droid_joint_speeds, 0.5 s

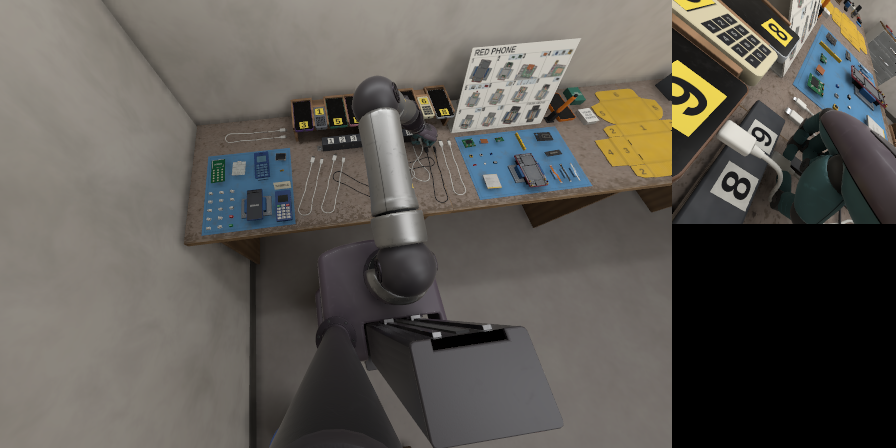R joints -1 75 -36 68 -10 33 89, 615 -303 14, 0 -6 -100, 4 -100 6, 4, tips 16 34 106, 18 60 108, 7 45 63, -10 43 56, -22 42 51. Torso joints 733. Base. Camera -2 146 793, 36 -5 -93, -13 -99 0

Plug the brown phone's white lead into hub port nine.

[0.00, 0.00, 0.00, 0.00, 0.00, 0.00, 0.00, 1.00, 0.000, 0.000, 0.000, 0.000, 0.000, 0.000, 0.000, 0.000, 0.000, 0.000, 0.000, 0.000, 0.000, 0.000, 0.000, 0.000, 0.000, 0.000, 0.000]
